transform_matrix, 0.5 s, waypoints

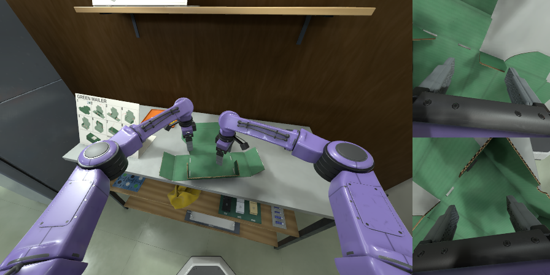R 553 -86 95, -1 0 -100, -85 52 1, 86. L 642 96 100, -1 -2 -100, 96 26 -1, 90. Base. Head 0 44. Camera 132 0 624, 72 0 -69, 0 -100 0
right matrix: -0.520 -0.854 -0.009 0.553 -0.854 0.520 0.003 -0.086 0.002 0.009 -1.000 0.095; gripper: 0.086
left matrix: -0.264 0.964 -0.010 0.642 0.964 0.264 -0.015 0.096 -0.012 -0.013 -1.000 0.100; gripper: 0.090
base: 0.000 0.000 0.000
head: 0.002 0.767

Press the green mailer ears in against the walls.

right matrix: -0.817 -0.576 -0.004 0.582 -0.576 0.817 0.005 -0.079 0.001 0.006 -1.000 0.057; gripper: 0.081
left matrix: -0.032 0.999 -0.001 0.661 0.999 0.032 -0.001 0.101 -0.001 -0.001 -1.000 0.099; gripper: 0.094
